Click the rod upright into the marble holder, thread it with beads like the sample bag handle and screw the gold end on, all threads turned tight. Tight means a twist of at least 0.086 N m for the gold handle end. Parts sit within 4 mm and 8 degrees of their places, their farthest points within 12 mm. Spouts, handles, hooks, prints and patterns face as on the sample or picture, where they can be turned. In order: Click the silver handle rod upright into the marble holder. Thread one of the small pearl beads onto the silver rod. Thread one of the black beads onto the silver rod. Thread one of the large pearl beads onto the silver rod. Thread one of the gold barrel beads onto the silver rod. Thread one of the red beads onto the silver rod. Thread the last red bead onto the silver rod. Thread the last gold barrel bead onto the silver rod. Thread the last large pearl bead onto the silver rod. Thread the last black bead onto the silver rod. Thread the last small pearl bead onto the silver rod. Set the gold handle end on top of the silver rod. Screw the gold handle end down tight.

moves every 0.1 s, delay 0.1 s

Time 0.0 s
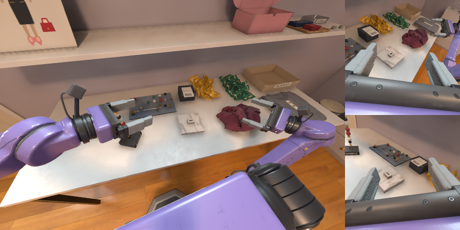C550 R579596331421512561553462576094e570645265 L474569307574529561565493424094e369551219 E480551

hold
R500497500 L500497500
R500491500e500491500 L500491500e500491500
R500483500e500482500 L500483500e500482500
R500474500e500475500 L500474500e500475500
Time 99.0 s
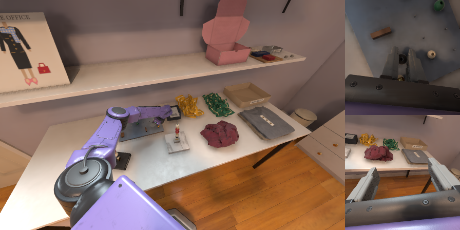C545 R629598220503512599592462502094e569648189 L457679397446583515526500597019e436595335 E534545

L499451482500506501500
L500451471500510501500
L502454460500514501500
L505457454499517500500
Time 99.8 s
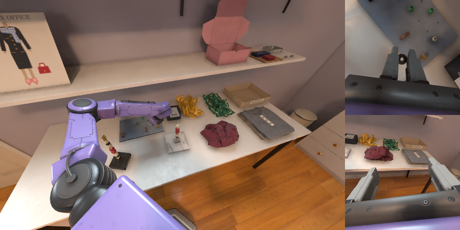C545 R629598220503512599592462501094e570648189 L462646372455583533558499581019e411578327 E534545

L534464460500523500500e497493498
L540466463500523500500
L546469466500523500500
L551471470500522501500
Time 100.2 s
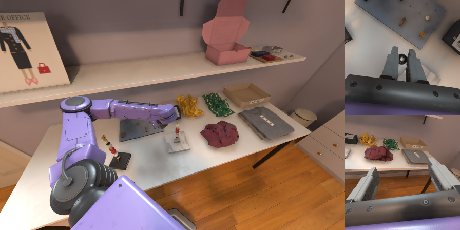C545 R629598220503512599592462501094e570648189 L473635360464583543576499565019e410576327 E534545

L555473474500522501500
L558475478499522500500
L558477484499521500500
L555480490500520500500
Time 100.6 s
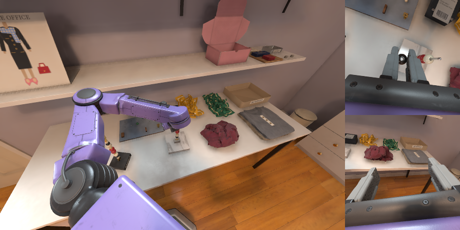C545 R629598220503512599592462501094e569648189 L492626350476583551591500542019e421570332 E534545

L544485498500516499500
L531491503500511499500
L516496505
hold
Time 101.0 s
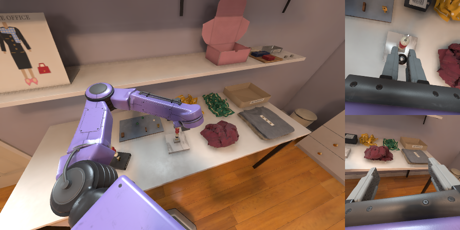C545 R629598220503512599592462501094e569648189 L507621349486583554597500525019e432567336 E534545

hold
hold
hold
L499500505
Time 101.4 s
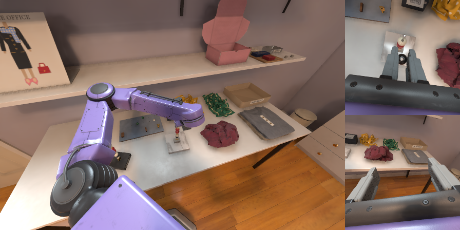C545 R629598220503512599592462501094e570648189 L508621350487583554597500524019e433567336 E534545

L497500512
L494500520
L493500525
L493500526
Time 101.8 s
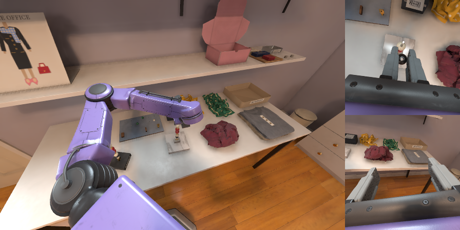C545 R629598220503512599592462501094e569648189 L506621356486583554597500524019e431568335 E534545

L494501523
L496503515
L498506507
L500508501
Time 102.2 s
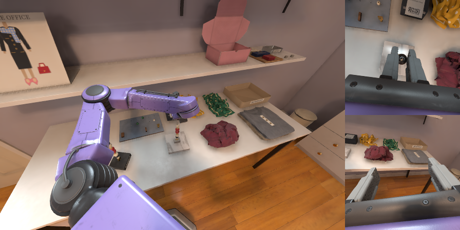C545 R629598220503512599592462502094e569648189 L505621362486583554597500524019e429569335 E534545

L500511500
L500518500
L500524500
L500523500e500512501
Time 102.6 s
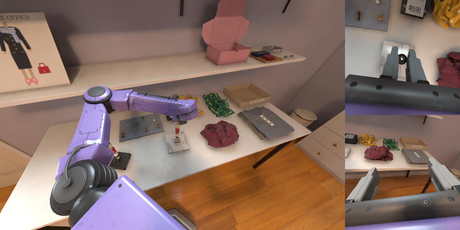C545 R629598220503512599592462501094e569648189 L505626362486583554597500524019e429570335 E534545

Re500500500 L500516500e501511501
L500509500
L500503499500500500517
hold
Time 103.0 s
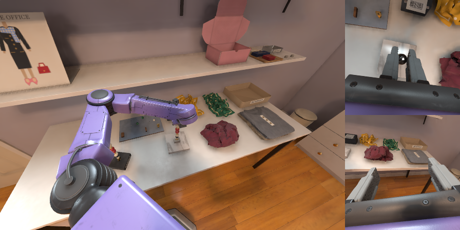C545 R629598220503512599592462502094e570648189 L505632362486583554597500524019e429574335 E534545

hold
hold
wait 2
L500499494
L500499486
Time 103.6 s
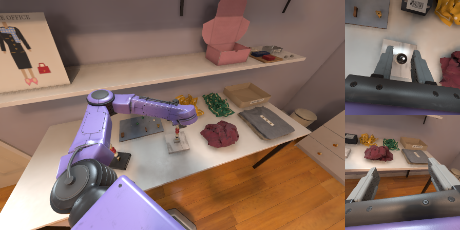C545 R629598220503512599592462501094e569648189 L505632362486583554597500524036e429574335 E534545

L498498476
L494497471
L482495477500498500500
L470494491499497500500
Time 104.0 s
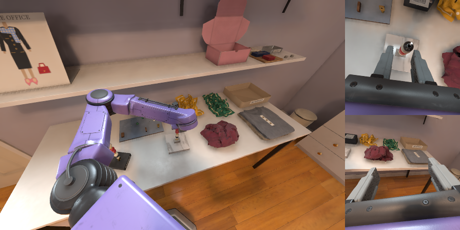C545 R629598220503512599592462501094e569648189 L503631354487583555597500524036e429573335 E534545

L457497509499493500500
L450501523499491500492
L449509533499487500500
L453515539499484500500
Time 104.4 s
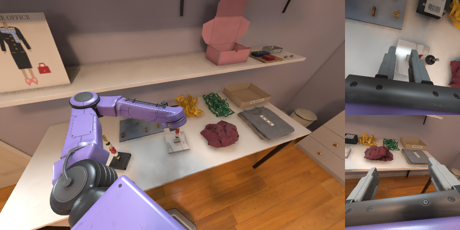C545 R629598220503512599592462502094e570648189 L487631359481583552594500534028e414574329 E534545

L460522544500482500500
L465527546500481499500
L470531547500481499500
L473533547499480499500
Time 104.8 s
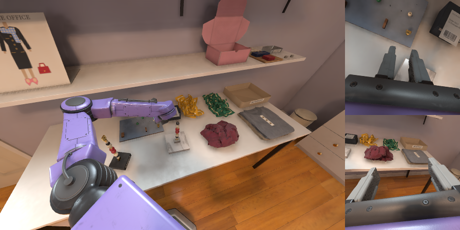C545 R629598220503512599592462501094e569648189 L474638373472584547585499552028e410576327 E534545

L477535547499480499500
L480536547500480499500
L483537547500480499500
L485537547500480499500e535520515
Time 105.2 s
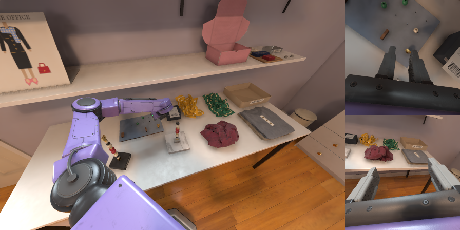C545 R629598220503512599592462501094e570648189 L466651389462585537570500571028e415579330 E534545

L486538546499480499500
L487540545499481499500
L487541540500483499500
L488542533501487499500
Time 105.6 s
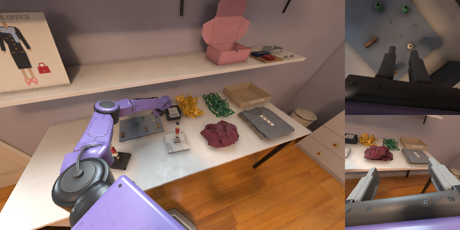C545 R629598220503512599592462501094e570647189 L461664406455586526550501586028e428586335 E534545

L489541523501491499500
L491538514
L495530506
L499521502
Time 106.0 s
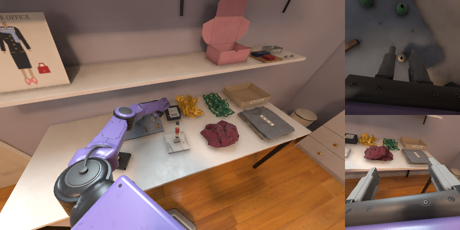C545 R629598220503512599592462501094e570647189 L456680414453586521541500591028e445598335 E534545

L501511500
L501505500500500500500
hold
hold
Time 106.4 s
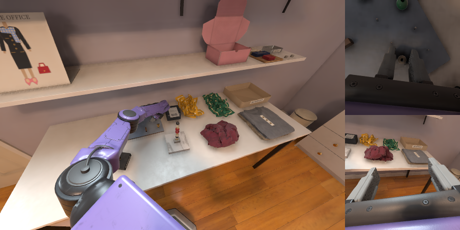C545 R629598220503512599592462501094e570648189 L456682414453586521541500591028e447600335 E534545

hold
L500500500500500500472
hold
hold
